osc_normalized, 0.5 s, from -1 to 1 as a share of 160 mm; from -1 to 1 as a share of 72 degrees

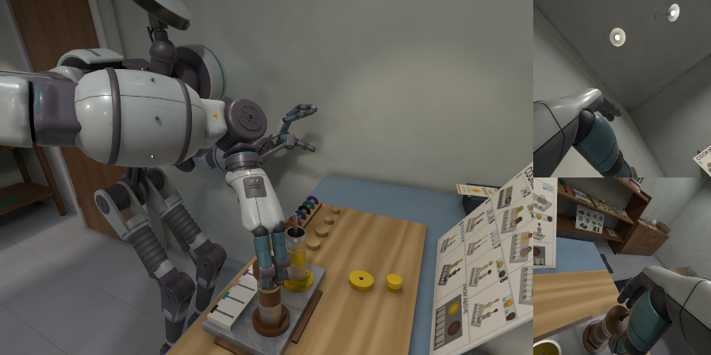R 646 -318 185, -1 -1 -100, 65 -76 0, 60, tips 21 18 153, 34 98 155, 9 99 154. L 476 313 250, 100 -1 -1, -1 9 -100, 119, tips 21 14 152, 30 -130 154, 6 -130 154. Base. Camera 876 -690 543, -47 79 -40, 87 49 -5

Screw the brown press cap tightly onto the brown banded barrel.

[-0.003, 0.002, -0.004, -0.003, 0.000, 0.197, 0.01, 0.000, 0.000, 0.000, 0.000, 0.000, 0.000, 0.000, -0.006, 0.001, 0.000, 0.000, 0.000, 0.000, 0.000, 0.000, -1.00, 0.000, 0.000, 0.000, 0.000, 0.000, 0.000, 0.000, 0.000, 0.000, 0.000, 0.000, 0.000]
